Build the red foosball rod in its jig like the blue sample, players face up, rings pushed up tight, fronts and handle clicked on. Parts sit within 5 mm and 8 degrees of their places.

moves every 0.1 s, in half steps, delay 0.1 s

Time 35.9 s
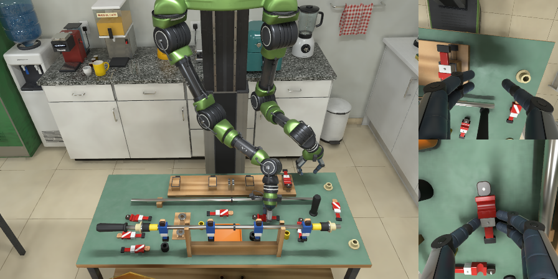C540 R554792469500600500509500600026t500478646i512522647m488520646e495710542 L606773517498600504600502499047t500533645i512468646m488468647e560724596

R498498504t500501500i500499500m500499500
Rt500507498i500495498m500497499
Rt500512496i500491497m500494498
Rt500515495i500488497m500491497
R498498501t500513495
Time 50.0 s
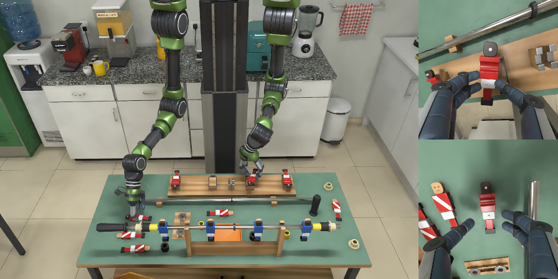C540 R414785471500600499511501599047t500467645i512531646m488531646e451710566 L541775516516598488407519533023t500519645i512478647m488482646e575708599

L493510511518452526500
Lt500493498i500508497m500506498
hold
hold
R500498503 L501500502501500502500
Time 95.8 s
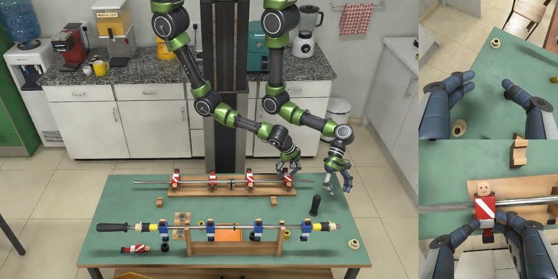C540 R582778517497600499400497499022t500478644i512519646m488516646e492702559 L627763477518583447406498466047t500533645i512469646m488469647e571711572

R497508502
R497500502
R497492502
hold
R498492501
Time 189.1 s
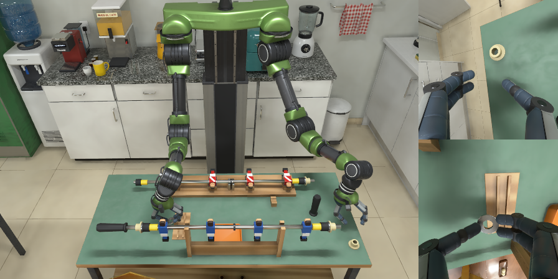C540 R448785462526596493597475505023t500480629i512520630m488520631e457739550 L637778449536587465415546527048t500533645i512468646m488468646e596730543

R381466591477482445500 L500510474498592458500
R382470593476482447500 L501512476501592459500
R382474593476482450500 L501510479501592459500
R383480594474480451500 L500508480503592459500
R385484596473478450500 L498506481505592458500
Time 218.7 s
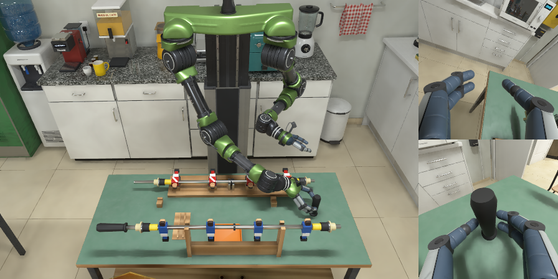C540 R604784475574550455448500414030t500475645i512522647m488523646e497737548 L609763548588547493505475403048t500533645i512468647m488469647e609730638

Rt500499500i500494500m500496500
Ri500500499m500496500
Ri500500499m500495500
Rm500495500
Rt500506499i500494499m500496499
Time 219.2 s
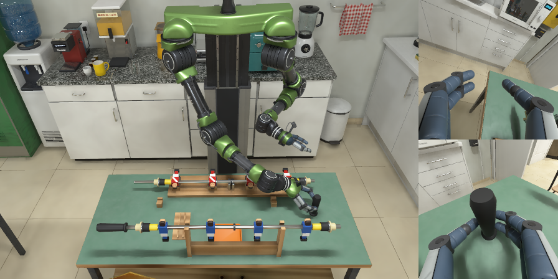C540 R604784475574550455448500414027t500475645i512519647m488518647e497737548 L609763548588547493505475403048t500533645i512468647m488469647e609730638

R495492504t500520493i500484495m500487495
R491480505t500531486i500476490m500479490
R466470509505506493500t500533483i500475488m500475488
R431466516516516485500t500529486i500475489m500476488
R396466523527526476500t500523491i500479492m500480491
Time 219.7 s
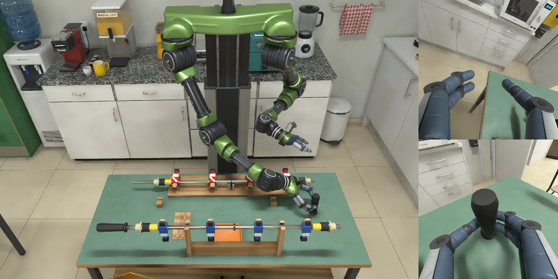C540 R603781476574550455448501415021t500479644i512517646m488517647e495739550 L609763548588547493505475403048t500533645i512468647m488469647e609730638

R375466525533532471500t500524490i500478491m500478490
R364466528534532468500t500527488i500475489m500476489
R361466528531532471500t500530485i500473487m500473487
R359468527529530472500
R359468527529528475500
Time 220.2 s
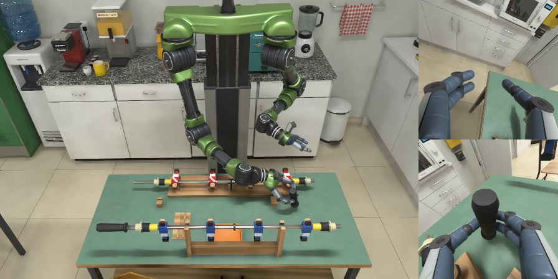C540 R578775480573547450434528430021t500479644i512517646m488517647e476751566 L609763548588547493505475403048t500533645i512468647m488469647e609730639

R359470527527526476500
R359470527525526477500
R359470527524524479500
R359472527524524479500
R360474526522522480500
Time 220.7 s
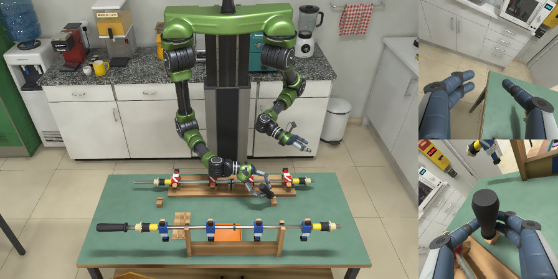C540 R549769485571545446430552451021t500479644i512517646m488517647e462755586 L609763548588547493505475403048t500533645i512468647m488469647e609730639

R360476526522522480500
R360476526524522481500
R359478527524524481500
R359478527522524483500
R357480526522522483500
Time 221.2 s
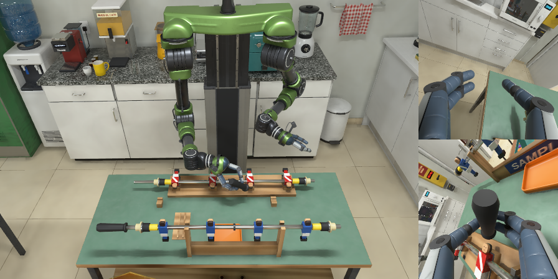C540 R520764490568545443432568472021t500479644i512517646m488517647e459754603 L609763548588547493505475403048t500533645i512468647m488469647e609730639

R357482526522522483500
R357484526522522483500
R357486526522522483500t500529486m500473486
R357488526523522484500
R357490526525524483500
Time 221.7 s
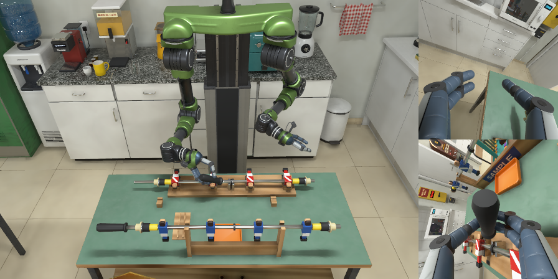C540 R490760496565546439439579494021t500479644i512517646m488517646e467752611 L609763548588547493505475403048t500533645i512468647m488469647e609730639

R357492526525524483500
R356494527525524483500
R356498527525524483500
R356500527526524482500
R355504525526524482500
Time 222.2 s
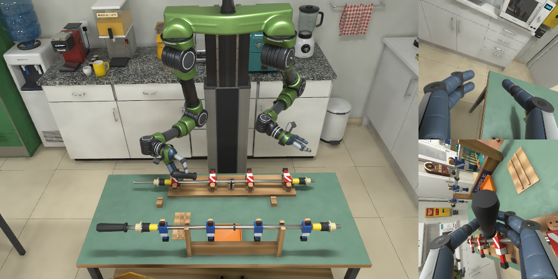C540 R461758501561549437450585517021t500479644i512517646m488516646e474753604 L609763548588547493505475403048t500533645i512468647m488469647e609730639

R355506525526526482500
R355510525528526481500
R356512527529528482500
R356516527531530481500t500529487i500472486
R356522527532532480500
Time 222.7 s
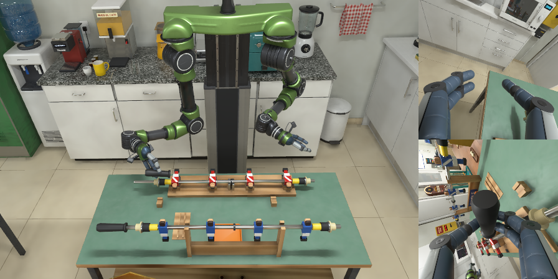C540 R432759506557552436467585541021t500479644i512517646m488516646e468755593 L609763548588547493505475403048t500533645i512468647m488469647e609730639

R357528526533532477500
R359536525533534477500
R362544525534534478500
R366556524529530482500
R373568523
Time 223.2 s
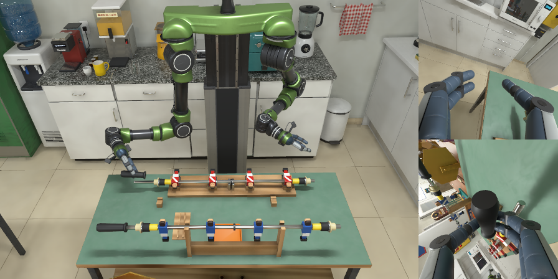C540 R403766511551558437492576564021t500479644i512516646m488516646e454755586 L609763548588547493505475403048t500533645i512468647m488469647e609730639

R401574520509510495500
R441572516
R477556510
R495532504
R501512502
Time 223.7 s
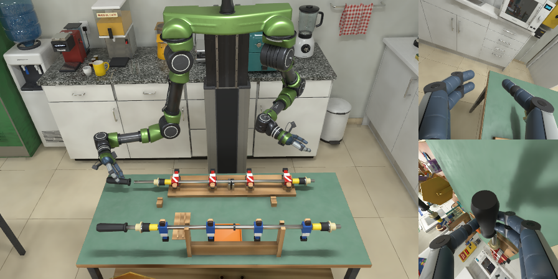C540 R385780515549560437502571570021t500479644i512516646m488516646e441753584 L609763548588546493505475403048t500533645i512468647m488469647e609730639

hold
hold
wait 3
R503500500
hold
hold
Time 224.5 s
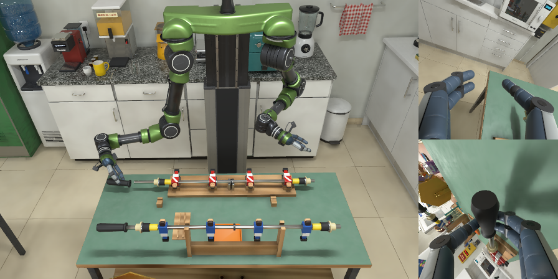C540 R385781515549561438501571570021t500479644i512516646m488516646e441753584 L609763548588546493505475403048t500533645i512468647m488469647e609730639

hold
R504500502501490494500
R507500502501480489500t500528487m500472485
R514500502501480489500
R523498500
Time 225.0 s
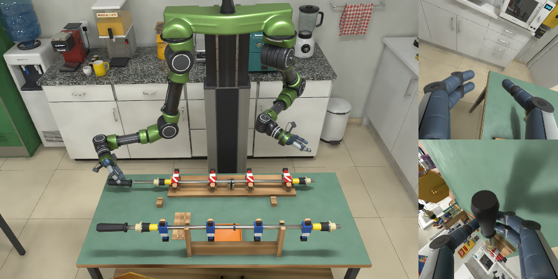C540 R386782515555559441500571571021t500479644i512516646m488516646e439752583 L609763548588546493505475403048t500533645i512468647m488469647e609730639

R531498501500494497500
R537498502
R548498500
R561498500
R568500500
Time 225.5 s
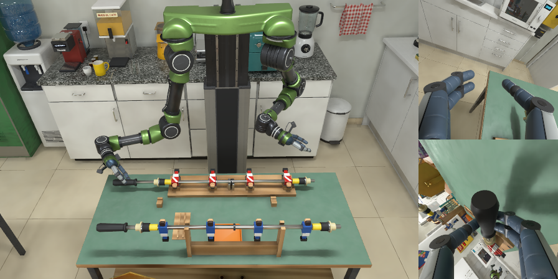C540 R393782515558558443498571571020t500479644i512516646m488516646e441753583 L609763548588546493505475403048t500533645i512468647m488469647e609730639

R566500499
R553498499
R540498499
R523498500
hold
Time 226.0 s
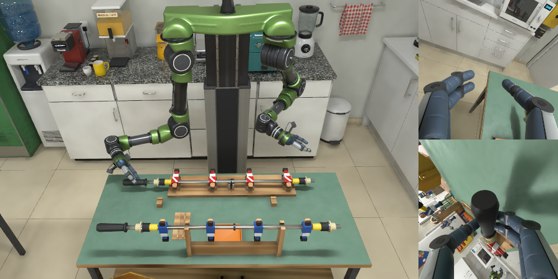C540 R404782515558559443498570571020t500479644i512516646m488516646e452754586 L609763548588546493505475403048t500533645i512468647m488469647e609730639

R501500502
R496500501
R493498501
hold
hold
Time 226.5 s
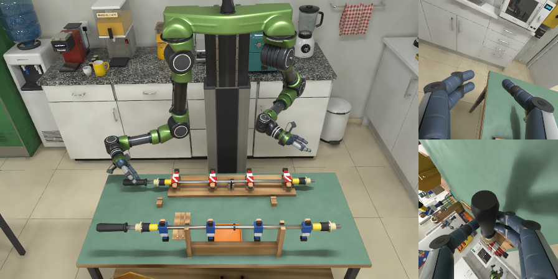C540 R404782515558558443498571571020t500479644i512516646m488516646e452754586 L609763548588547493505475403048t500533645i512468647m488469647e609730639

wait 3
R498500501t500515495i500485494m500485494
Rt500499500i500499500m500499500
Rt500499500i500501500m500501500
Rt500498500i500503500m500503500
Rt500498500i500503500m500503500
Rt500492500i500511500m500512500
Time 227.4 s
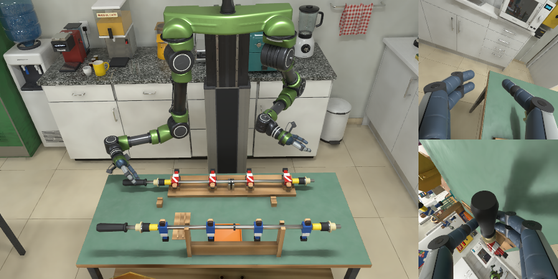C540 R403782515558558443498571571026t500476644i512519647m488518646e452754586 L609763548588546493505475403048t500533645i512468647m488469647e609730639

Rt500490501i500511500m500512500
Rt500493501i500509500
Rt500499501
hold
R498492507
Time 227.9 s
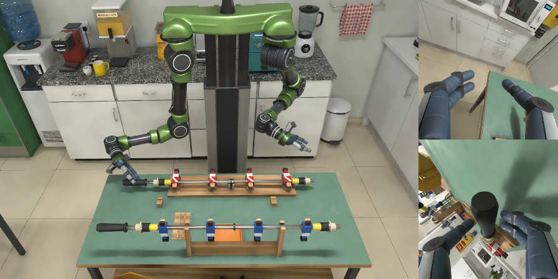C540 R403782515558558443498571571046t500467645i512530647m488530646e452754586 L609763548588546493505475403048t500533645i512468647m488469647e609730639

R492482516
R487470528
R484458538
R482438532
R481414512
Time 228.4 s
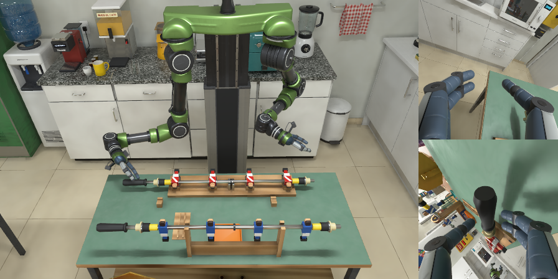C540 R401778519558558443498571571045t500468646i512530647m488531646e451754586 L609763548588546493505475403048t500533645i512468647m488469647e609730639

R483396485
R484388464
R488398456
R490416462
R495442474
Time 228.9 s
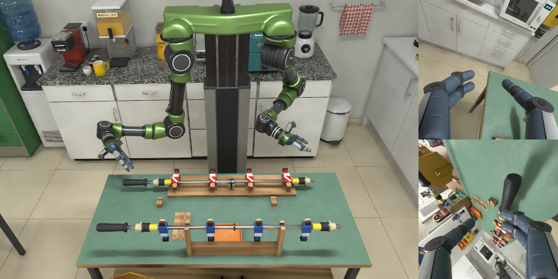C540 R397758516558559444498570571045t500468646i512530647m488531646e446754584 L609763548588546493505475403048t500533645i512468647m488469647e609730639

R497466487
hold
hold
hold
hold
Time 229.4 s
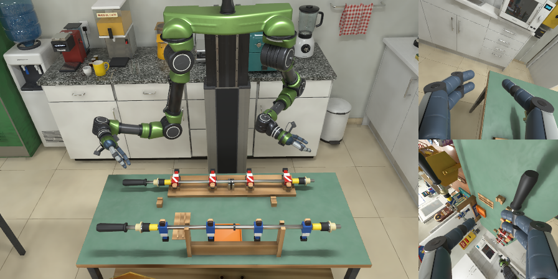C540 R397751513558558444498570571045t500468646i512530647m488531646e443753583 L609763548588546493505475403048t500533645i512468647m488469647e609730639

hold
hold
hold
hold
hold
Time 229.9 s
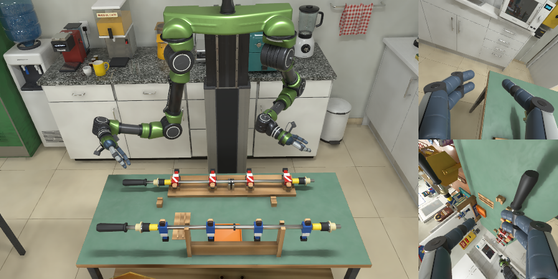C540 R397751513558558443498571571045t500468646i512530647m488531646e443753583 L609763548588546493505475403048t500533645i512468647m488469647e609730639

hold
hold
hold
hold
hold
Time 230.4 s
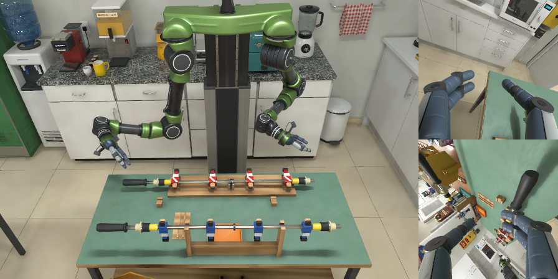C540 R397751513558558443498571571045t500468646i512530647m488531646e443753583 L609763548588546493505475403048t500533645i512468647m488469647e609730639

done
